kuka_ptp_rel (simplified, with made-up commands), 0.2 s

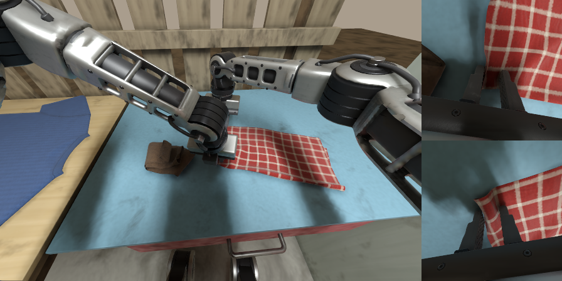R joints 92 3 -99 54 -78 89 59, 520 -10 156, -12 -1 -99, -15 -99 3, 24. L joints 112 14 -117 118 -103 61 99, 388 3 158, 34 -8 -94, -16 -99 3, 24. Torso joints 289. Base. Head 3 46. Camera 120 4 505, 70 4 -72, 5 -100 0

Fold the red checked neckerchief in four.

R: PTP_REL {A1 0.09, A2 1.24, A3 -0.05, A4 1.67, A5 -0.11, A6 -0.29, A7 0.61}
R: GRIP(14.5)
L: PTP_REL {A1 -0.27, A2 -0.79, A3 0.53, A4 -0.66, A5 0.54, A6 0.14, A7 0.06}
L: GRIP(14.4)
